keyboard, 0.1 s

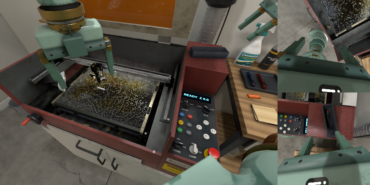R 431 194 516, -50 85 15, 5 -15 99, 70. L -130 202 248, 0 100 0, 90 0 43, 110. Camera 1394, 0 73 68, 100 0 0

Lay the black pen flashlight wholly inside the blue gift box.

esc
